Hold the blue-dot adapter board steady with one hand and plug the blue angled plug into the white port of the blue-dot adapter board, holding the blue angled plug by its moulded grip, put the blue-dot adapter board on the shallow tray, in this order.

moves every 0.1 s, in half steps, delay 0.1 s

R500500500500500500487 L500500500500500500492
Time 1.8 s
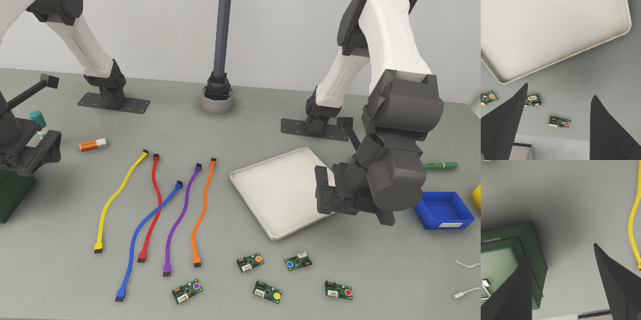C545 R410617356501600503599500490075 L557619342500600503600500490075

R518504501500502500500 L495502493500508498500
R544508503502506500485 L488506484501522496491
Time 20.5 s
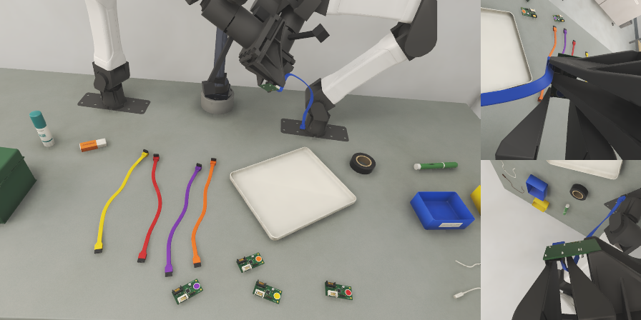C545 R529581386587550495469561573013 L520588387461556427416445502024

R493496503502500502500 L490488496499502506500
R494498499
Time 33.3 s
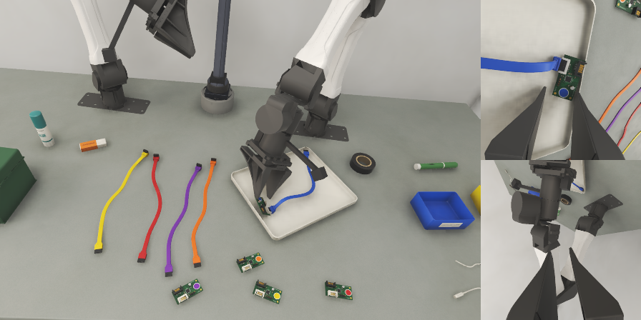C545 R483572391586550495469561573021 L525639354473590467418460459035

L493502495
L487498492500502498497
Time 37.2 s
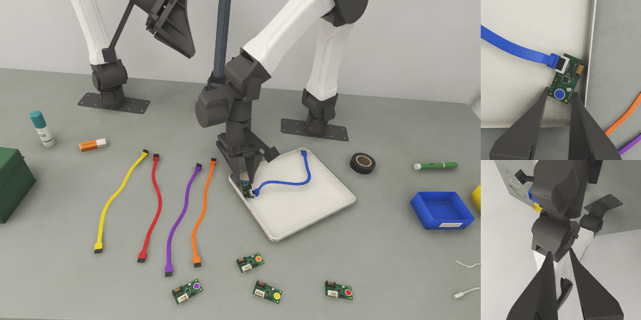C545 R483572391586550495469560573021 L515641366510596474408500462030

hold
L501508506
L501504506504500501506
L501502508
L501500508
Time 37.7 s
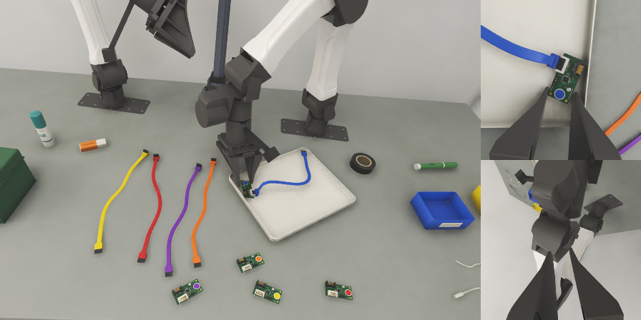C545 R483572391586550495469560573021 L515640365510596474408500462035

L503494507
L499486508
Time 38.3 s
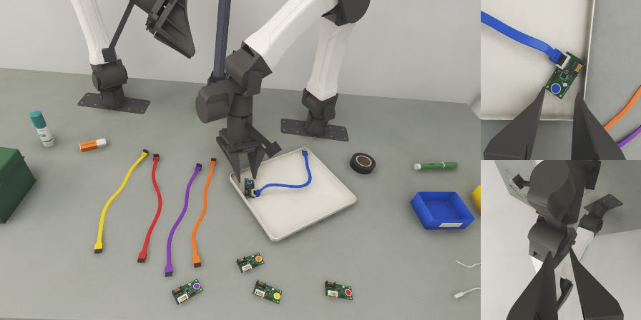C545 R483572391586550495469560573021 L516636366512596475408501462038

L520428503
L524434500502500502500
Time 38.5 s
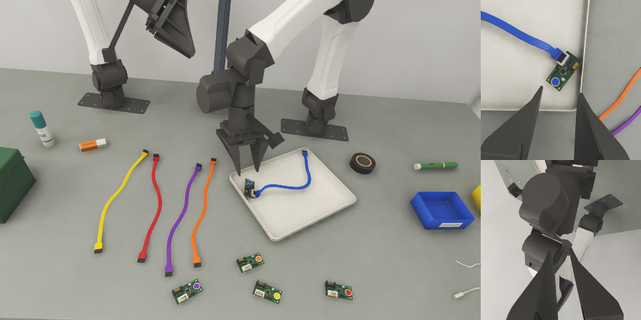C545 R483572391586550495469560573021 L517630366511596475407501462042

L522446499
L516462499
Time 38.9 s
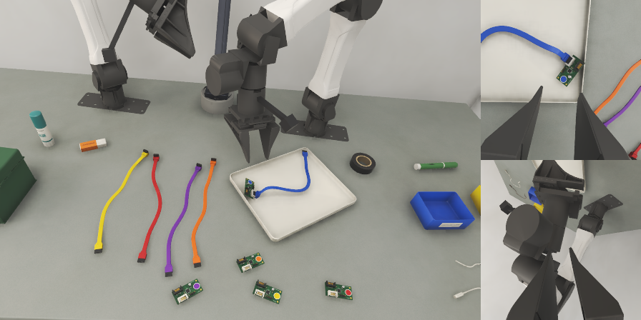C545 R483572391586550495469560573021 L521620366511596476407501462042

hold
hold
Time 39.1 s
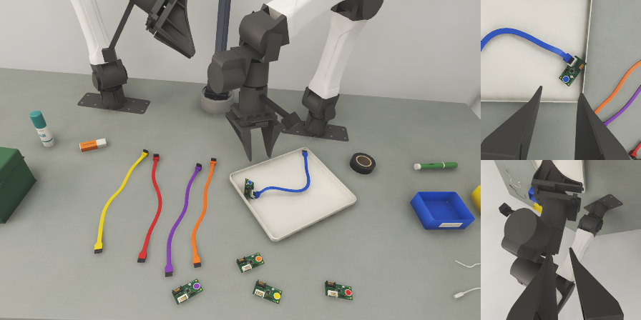C545 R483572391586550495469560573021 L522619366511597476407501462045

hold
hold
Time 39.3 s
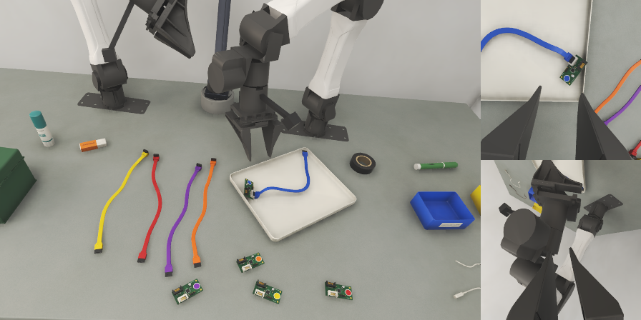C545 R483572391586550495469560573021 L522619366511597477407501462045

hold
hold
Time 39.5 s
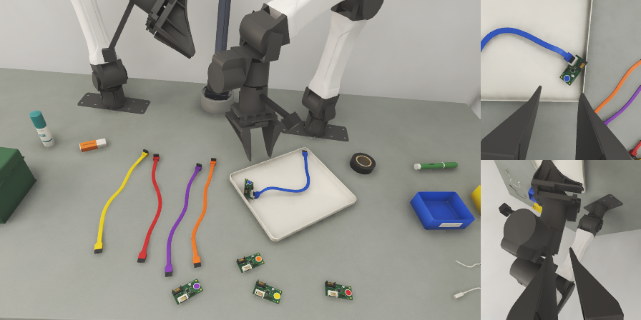C545 R483572391586550495469560573021 L522619366511597477407501462045

hold
hold
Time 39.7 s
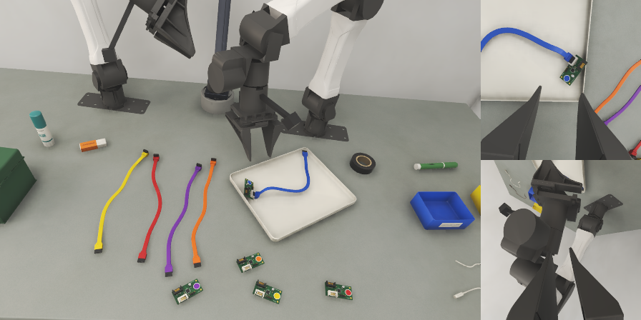C545 R483572391586550495469560573021 L522619366511597477407501462045

hold
hold
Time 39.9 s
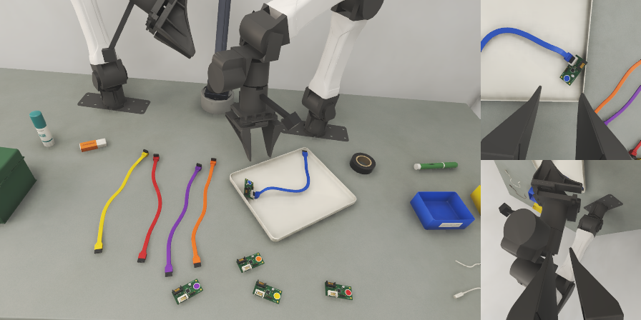C545 R483572391586550495469560573021 L522619366511597477407501462045

done
